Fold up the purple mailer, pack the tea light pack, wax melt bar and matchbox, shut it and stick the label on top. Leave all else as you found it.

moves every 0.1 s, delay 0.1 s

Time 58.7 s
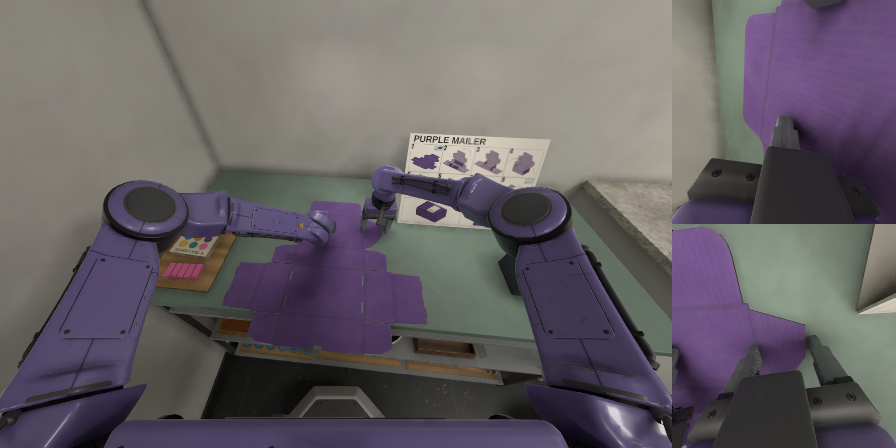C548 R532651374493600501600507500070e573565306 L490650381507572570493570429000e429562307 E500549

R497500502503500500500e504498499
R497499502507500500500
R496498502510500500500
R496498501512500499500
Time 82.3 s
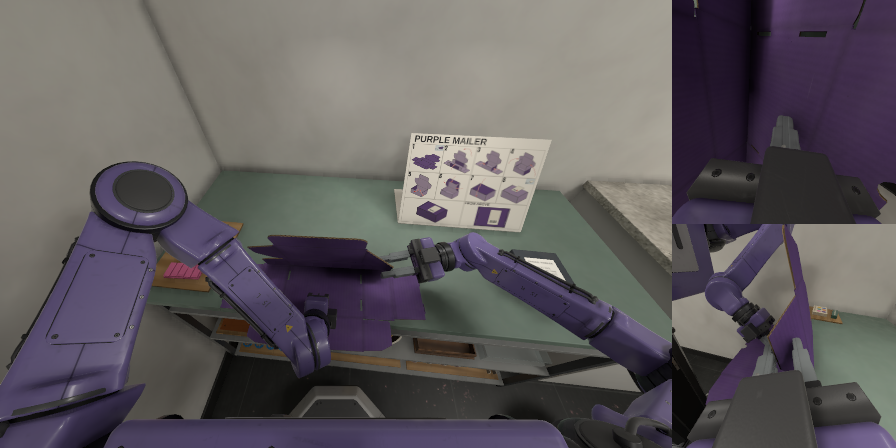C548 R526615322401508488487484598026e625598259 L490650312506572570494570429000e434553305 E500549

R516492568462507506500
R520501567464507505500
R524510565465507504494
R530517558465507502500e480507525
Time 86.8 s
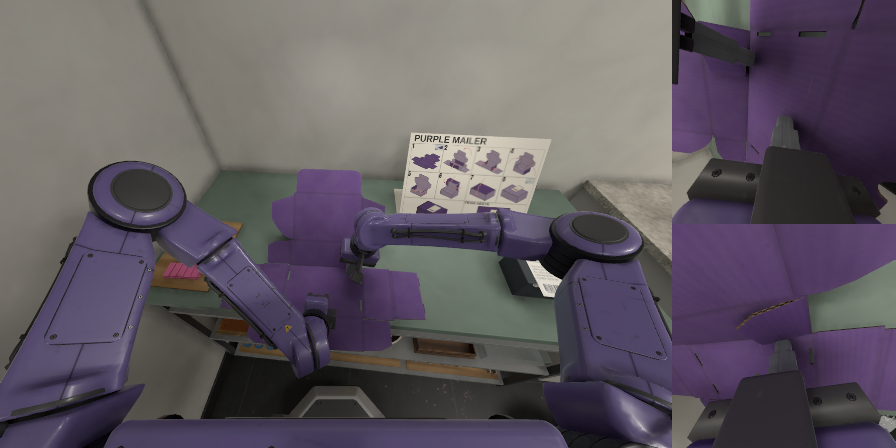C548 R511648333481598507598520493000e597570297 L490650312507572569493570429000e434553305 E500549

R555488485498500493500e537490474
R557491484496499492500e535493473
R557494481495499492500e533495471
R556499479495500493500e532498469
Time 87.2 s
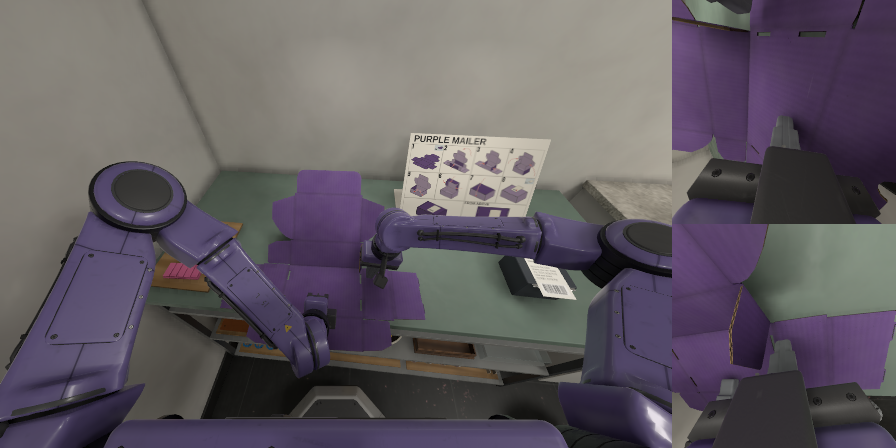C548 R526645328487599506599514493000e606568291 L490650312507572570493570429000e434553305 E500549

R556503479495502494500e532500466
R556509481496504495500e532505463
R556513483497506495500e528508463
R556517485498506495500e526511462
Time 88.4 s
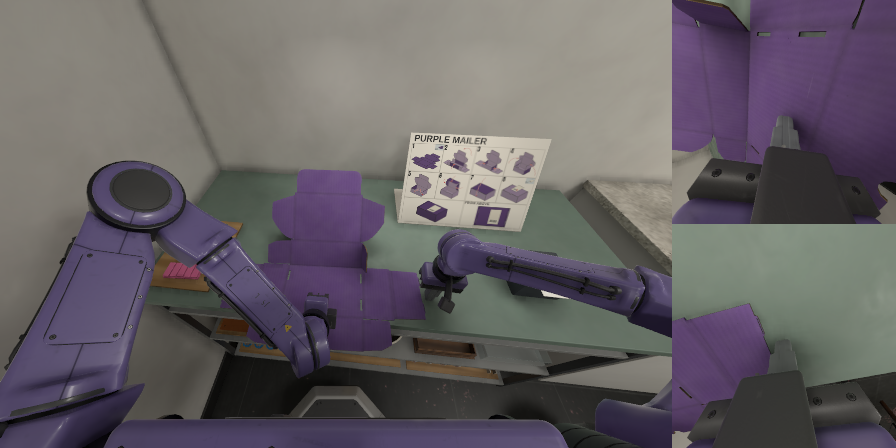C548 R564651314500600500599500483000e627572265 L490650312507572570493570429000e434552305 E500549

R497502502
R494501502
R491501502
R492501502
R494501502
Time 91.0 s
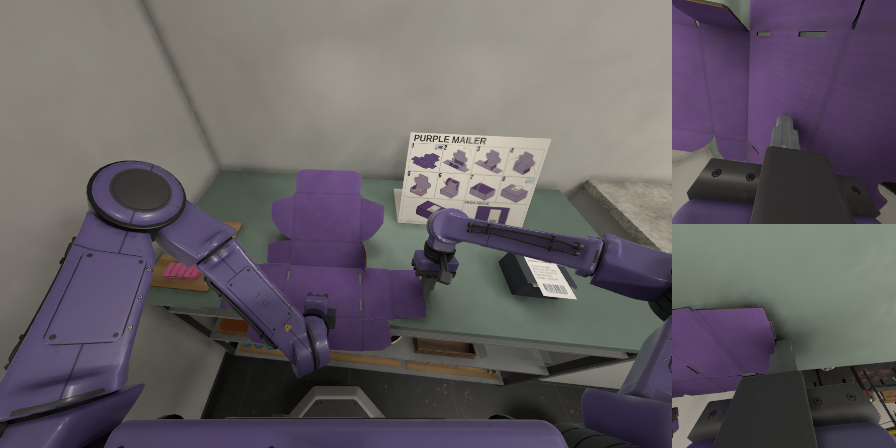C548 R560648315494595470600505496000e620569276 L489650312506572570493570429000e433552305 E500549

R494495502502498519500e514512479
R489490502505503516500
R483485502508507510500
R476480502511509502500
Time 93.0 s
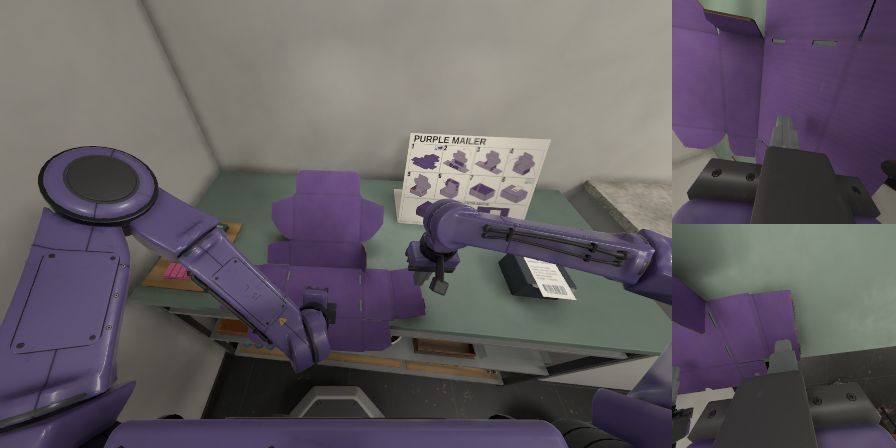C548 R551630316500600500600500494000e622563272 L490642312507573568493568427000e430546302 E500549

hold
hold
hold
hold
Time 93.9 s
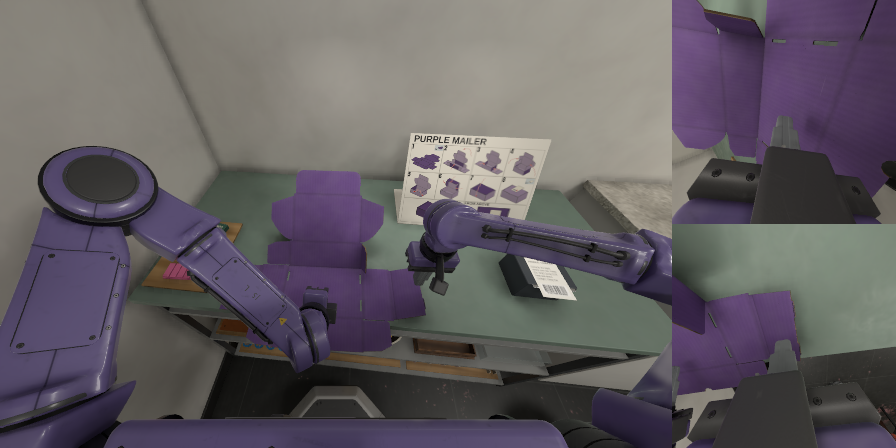C548 R551631315500600500600500494000e621563271 L490642312507573568493568427000e430546301 E500549

hold
B499500500
B491500500
B476500500
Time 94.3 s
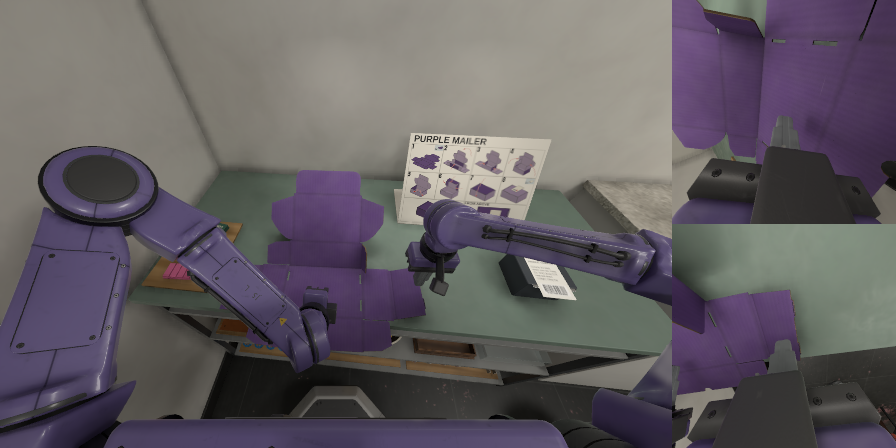C548 R551631315500600500600500494000e621563271 L490643312507573568493568427000e430546301 E500549

B459500500
B448500500
B444500500
B447500500
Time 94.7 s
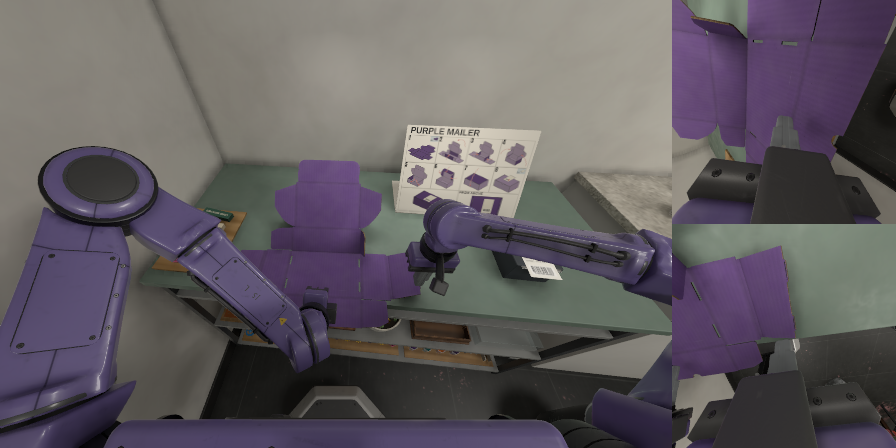C548 R551631315500600500600500494000e622563275 L490642312507573568493568427000e430546305 E500549

B457500500
B473500500
hold
hold
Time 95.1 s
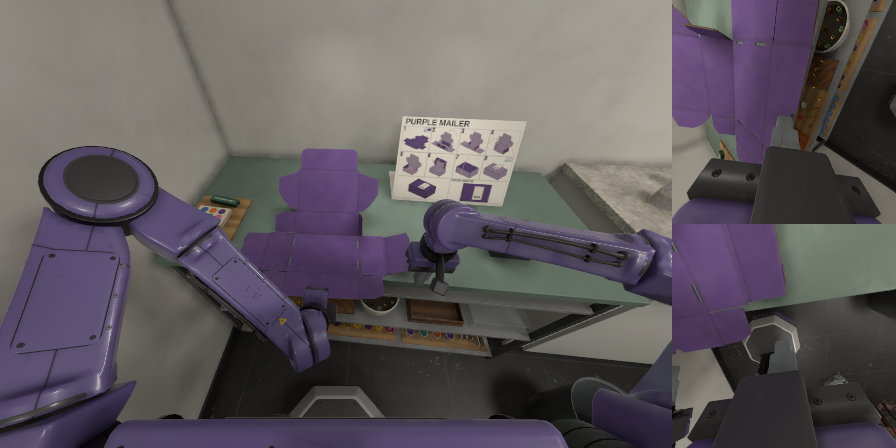C548 R551630316500600501600500494000e622563273 L490642313507573568493569428000e430546303 E500549

hold
hold
hold
R482496510 L491502497494499501500
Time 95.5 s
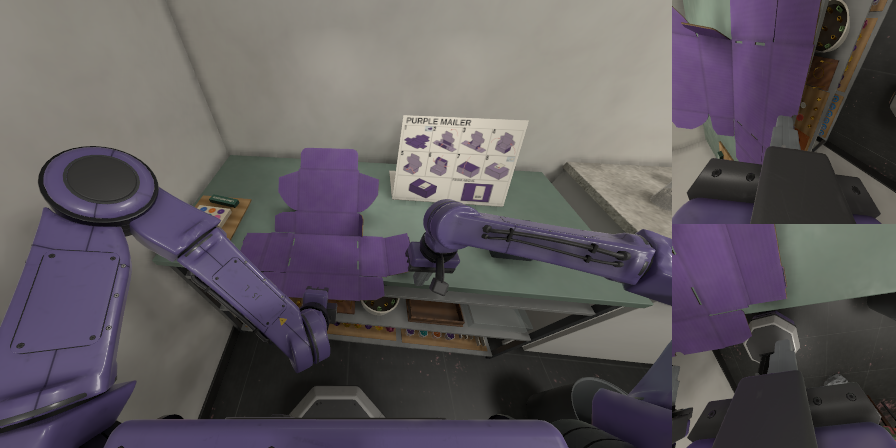C548 R551631315500600500600500494000e621563271 L490643312507573568493568427000e430546301 E500549

R465494525 L483505498487499501500
R450492537e457485548 L475508499481498501500
R444492539e451487547 L473509499479498501500
R444491538e449492543 L473508497479498501500
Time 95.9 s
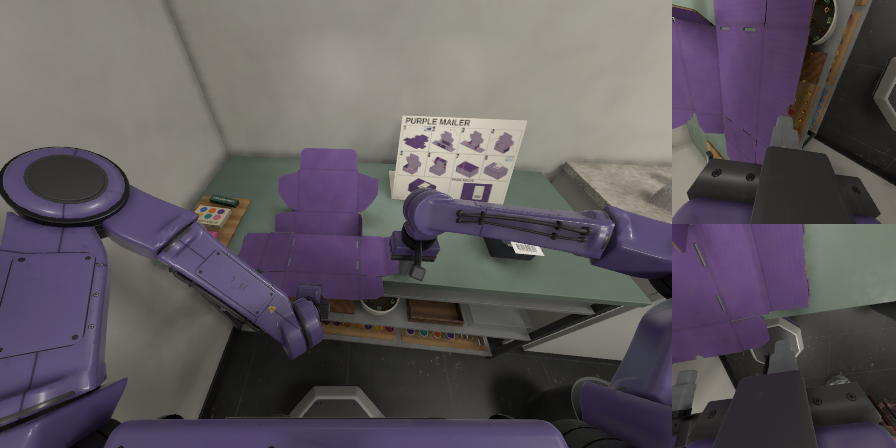C548 R538629325501600500600499494000e610558284 L483645311504584554493554416000e419545298 E500549

R446491537e447494538 L475507496479498501500
R447490537501499501500e446497534 L476508496479498501500
R446492538e444499530 L477512496480498501500
R445495539e443502526 L483519497486499501500
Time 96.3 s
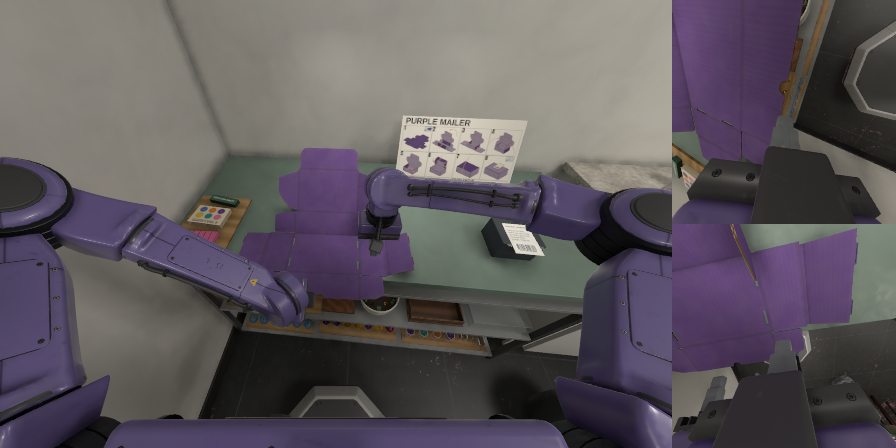C548 R520626338501600500600499494000e592557297 L475648310502594533495533406000e406546294 E500549

R448503539e442508523 L490526497
R458519535503500501500e452516518 L497524498497500501500
R469537531504500501500e461527515 L500518499
R480553526e471533511 L501509499
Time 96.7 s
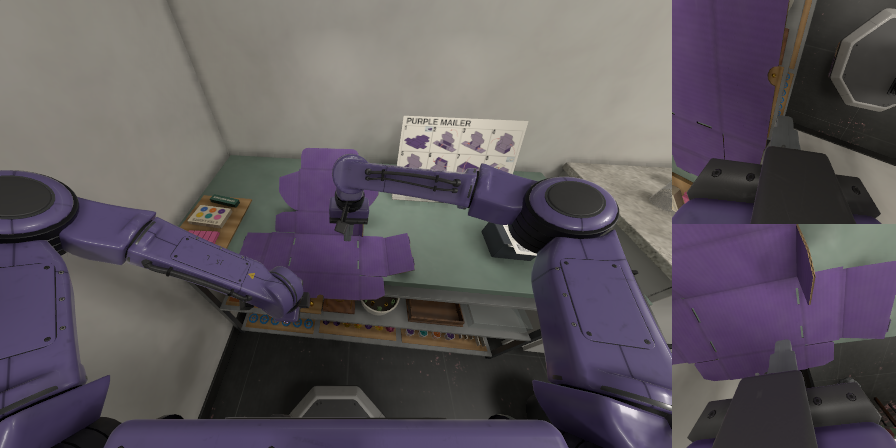C548 R506630350501600501600499494000e575561304 L473655310501597526495526404000e406551296 E500549

R486557522504500500500e476535508
R491549515 L500501500
R495535507
R499523503
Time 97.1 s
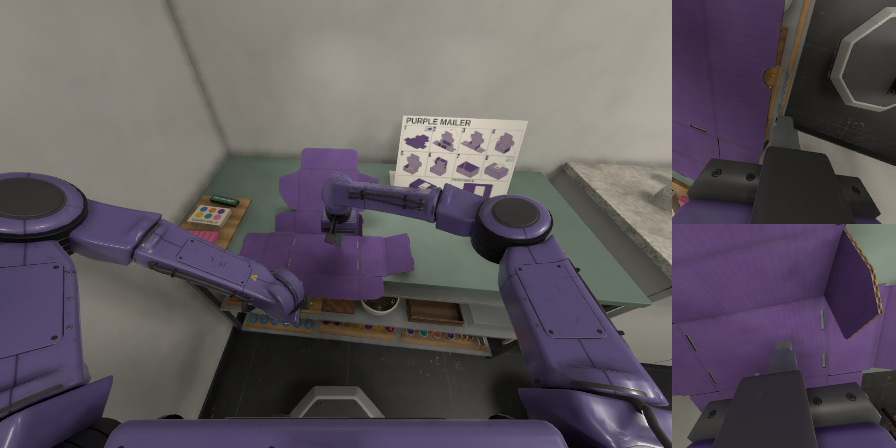C548 R502647355501600503600499494000e567571306 L473656309501597526495526404000e406551296 E500549

R500517500 L500499501
R501514500 L501498507
R500513500 L501495514
R500509500 L501483517
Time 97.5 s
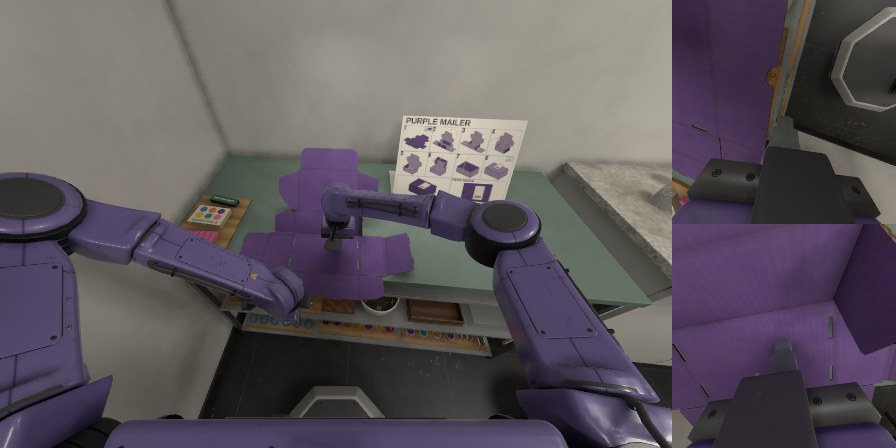C548 R501651356501600504600500494000e566573307 L473656311501597526495526404000e406551296 E500549

R500509500 L500470516e492486489
L501462520
L501461527
L502465536503500499500
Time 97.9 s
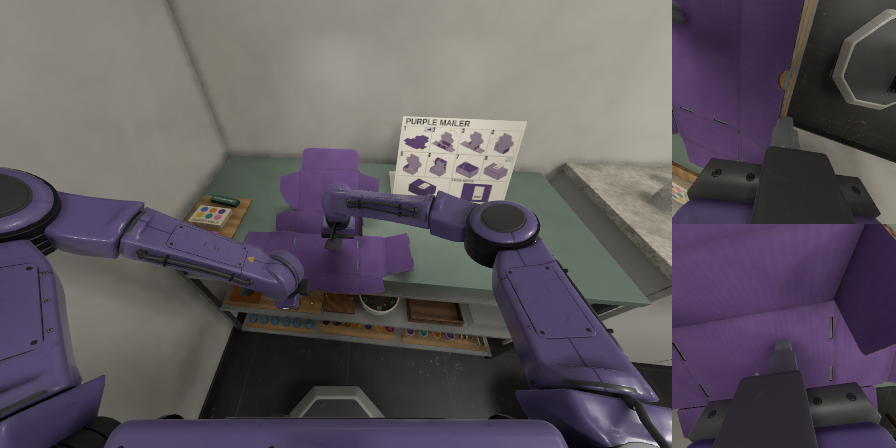C548 R502651357501600505600500494000e567573307 L473645317501597525495525403000e404546293 E500549

L503470542505500499500
L502481549508499499500e500499499
L501492553511499499500e503505504
L499505551515500499500e504511508
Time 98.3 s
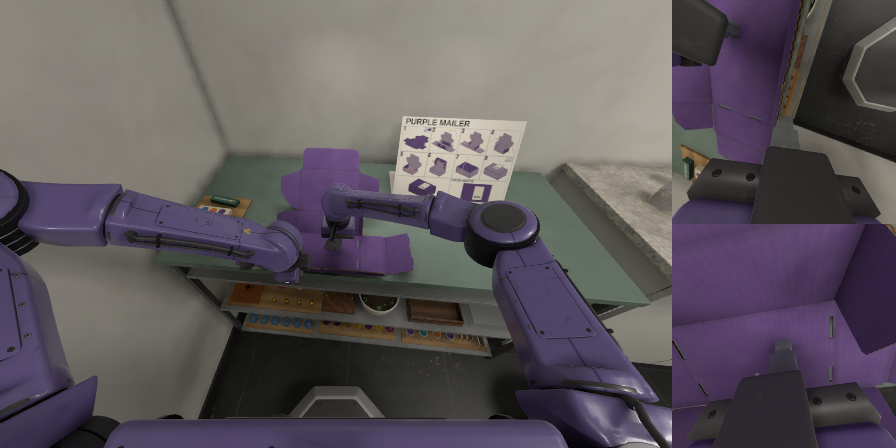C548 R501651357500600505600500494000e566573307 L473637329502595530495531405000e402543291 E500549

L497513547518500499500e505514510
L496517535516500500500
L497515524512500500500
L498510513
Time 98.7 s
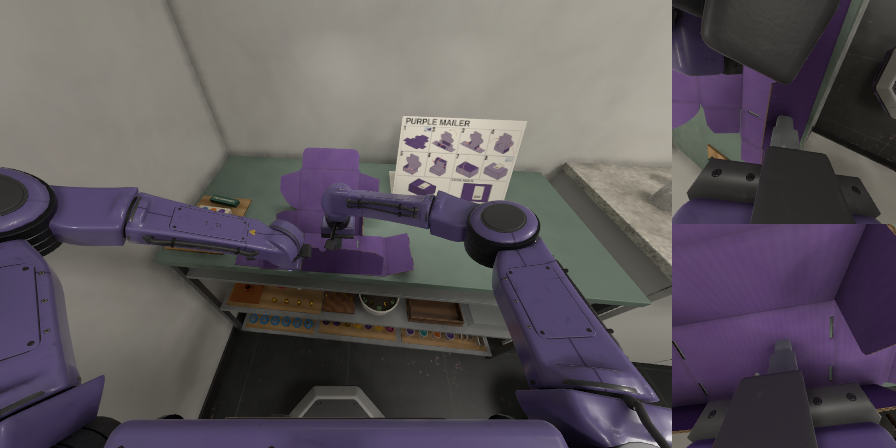C548 R501651356500600505600500494000e566573307 L473641343503588548495548412000e404548295 E500549

L498504504502499500500
L498493489493499500500
L497482475485499500500
L493474464479500499500e483484480
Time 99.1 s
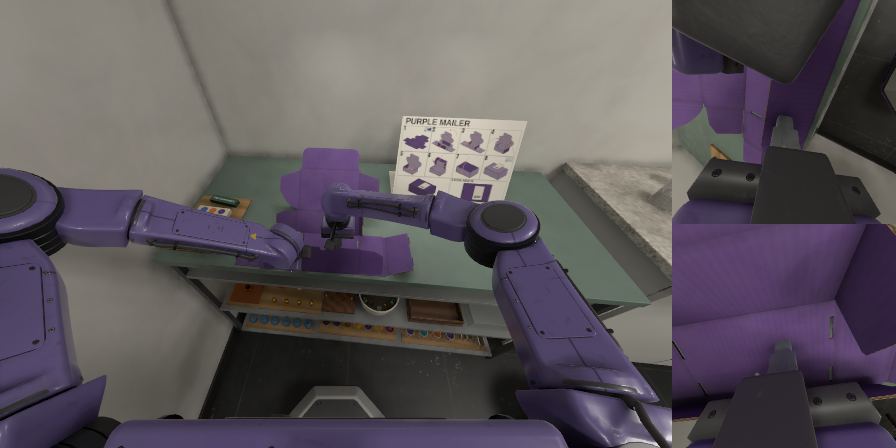C548 R501651356500600505600500494000e566573307 L473641342503588547495547412000e404548295 E500549

L486472461476501498500e473489475
L474476461476501496500e460500469
L462481463477501494500
L450489467479501493500
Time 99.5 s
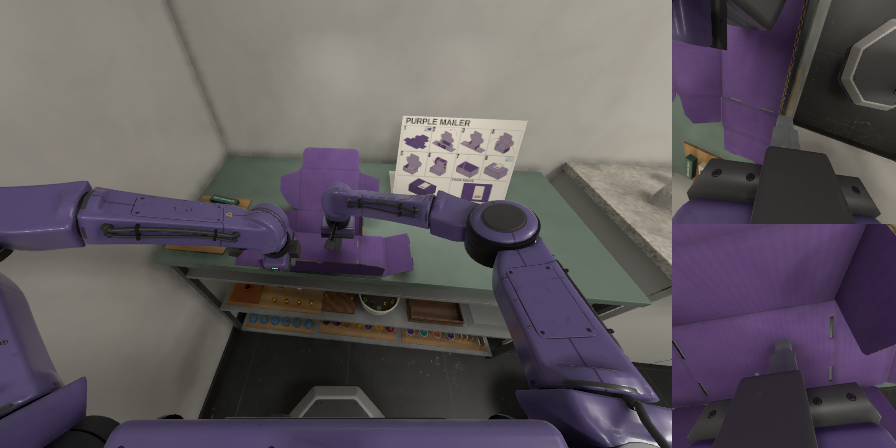C548 R501651356500600505600500494000e566573307 L467631329505597523496523403000e396544287 E500549

L444495471481502493500
L453499478485502494500
L467501485489501496500
L483501493
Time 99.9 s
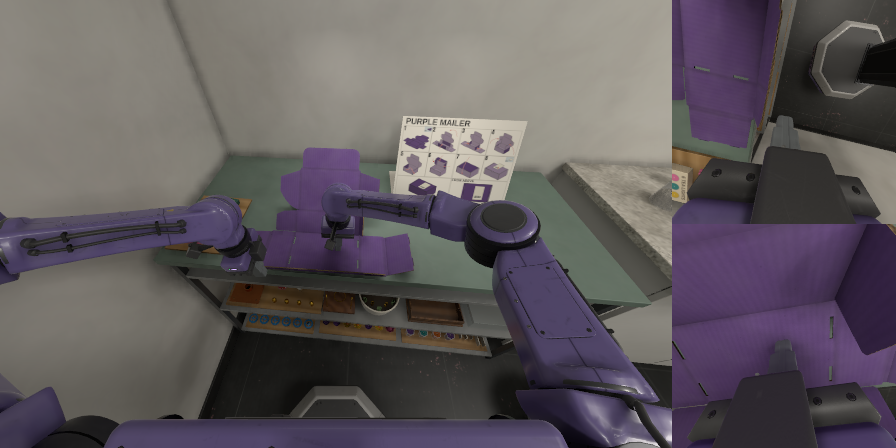C548 R502651357501600505600500494000e567573307 L451629320513599504495504400000e380550272 E500549

hold
hold
hold
R500509499500500500500
hold
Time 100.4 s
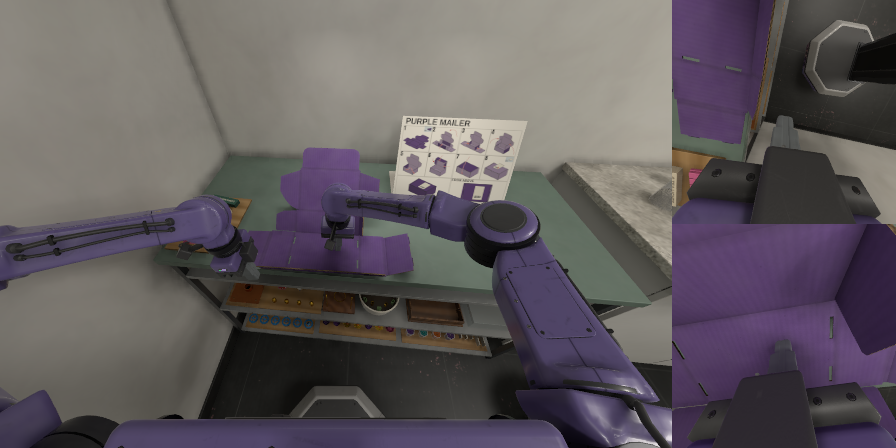C548 R501651356500600505600500494000e566573307 L447629319514599500495500400000e376552269 E500549

hold
L499501502
hold
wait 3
L499515505500501500500e500507505
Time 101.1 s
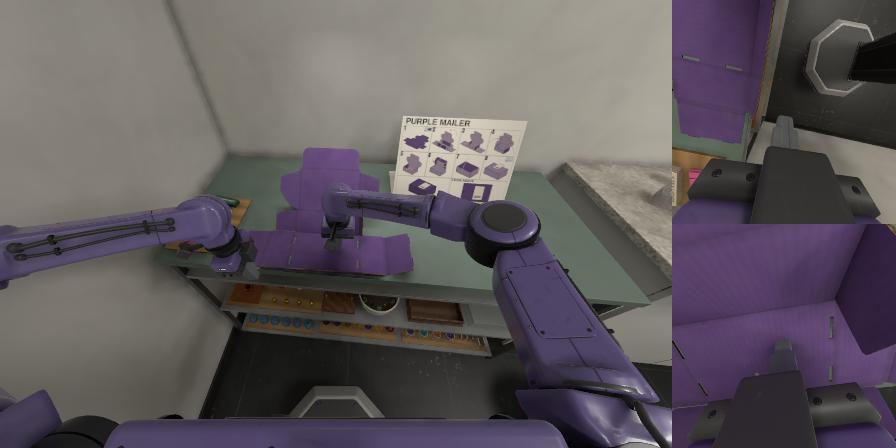C548 R501651356500600505600500495000e566573307 L447630319514599500495500400000e376552269 E500549

L497529508e503511511
L496541511499502500500e504514515
L495542513
L497533512
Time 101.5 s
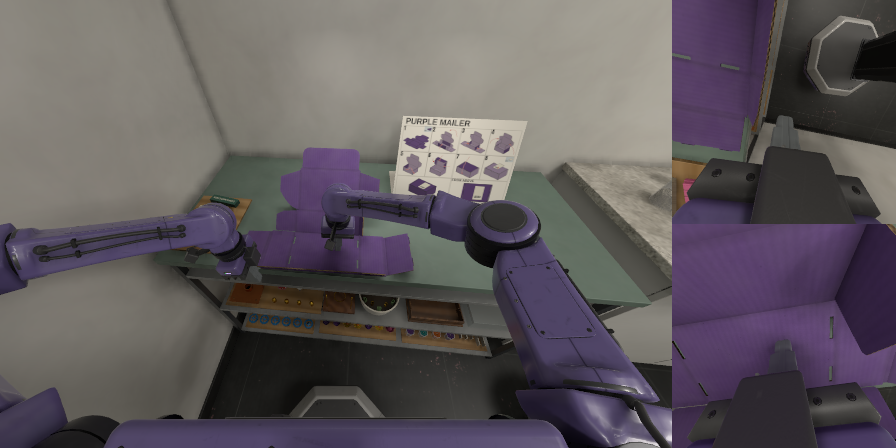C548 R501651356500600505600500495000e566573307 L446640322514599499493500400000e378556273 E500549

L498522512500501500500
L498511519
L497505527
L499502534
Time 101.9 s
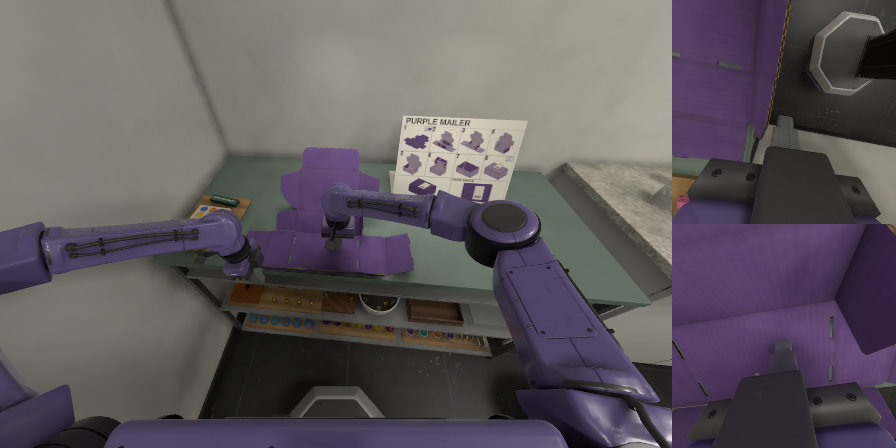C548 R501651357500600505600500494000e567573307 L446646326514599498492499400000e380557276 E500549

L502500536
L509500535
L516500533e520502523
L523501528
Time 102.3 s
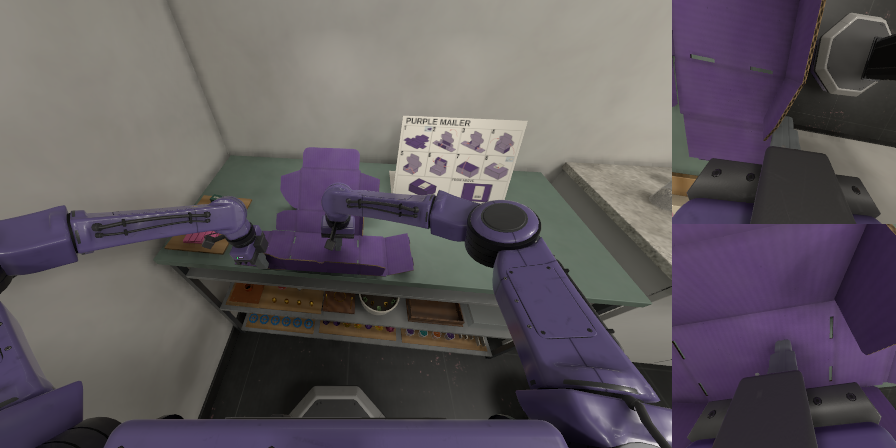C548 R501651356500600505600500494000e567573307 L448646338514599498492499400000e387557285 E500549

L528502523
L532503518501500499500
L534505514500500497500
L535506508500500496500
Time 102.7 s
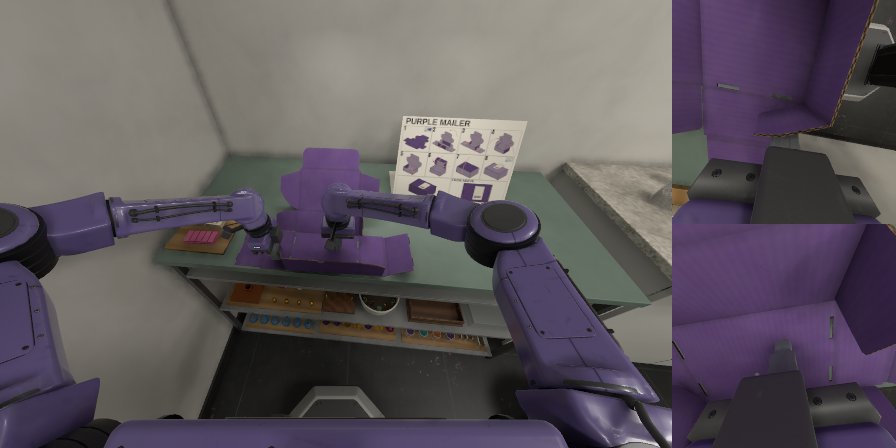C548 R501651356500600505600500494000e566573307 L456646344514599499492500400000e393557291 E500549

L535507501500500494500
L533507491500500495500
L529507484500500496500e506504505
L521506484
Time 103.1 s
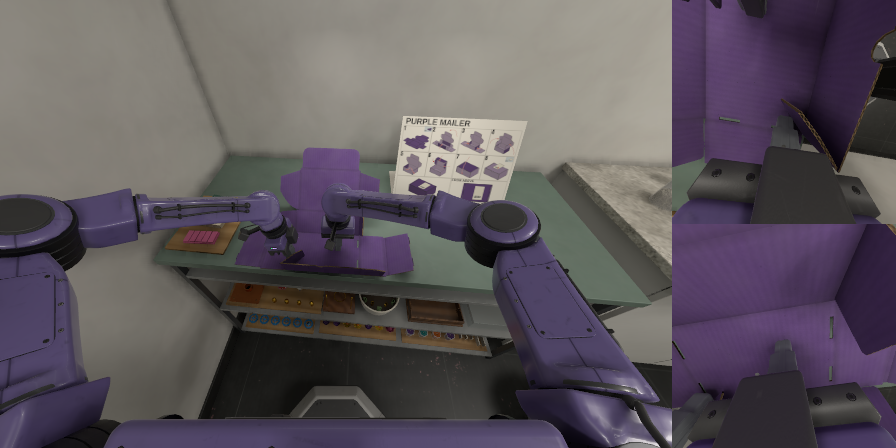C548 R501651356500600505600500495000e566573307 L468648344519598498492500400000e399558295 E500549

L512503490
L494498506500500500500
L477493521500500502500
L461489526501499504500
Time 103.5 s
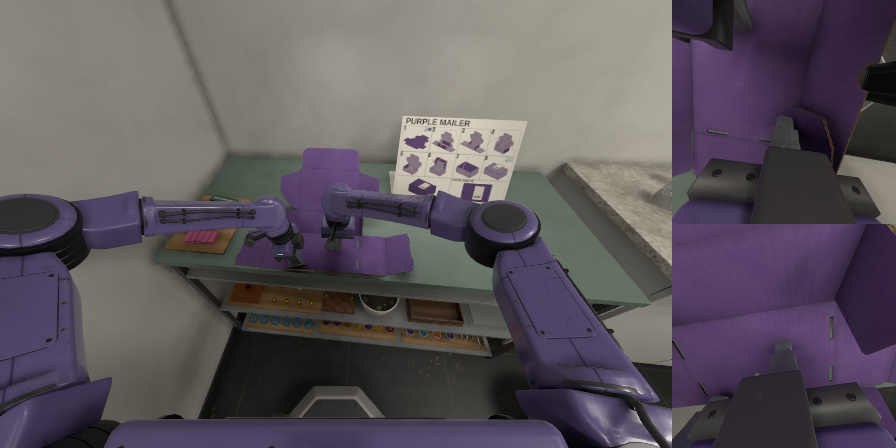C548 R501651356500600505600500495000e566573307 L470649341520598498492500400000e400559296 E500549

L453488524501499505500
L452490525504499502500
L454493530506499498500e477509485
L457495536508498494500
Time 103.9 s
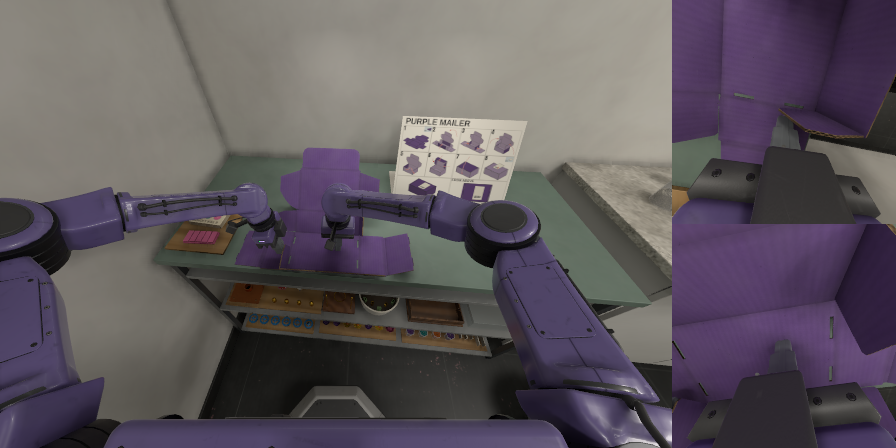C548 R501651356500600505600500495000e566573307 L454644351517598502493504400000e394558292 E500549

L460497539509498492500
L470500544508498488500
L480504549507498485500
L491509553505498482500
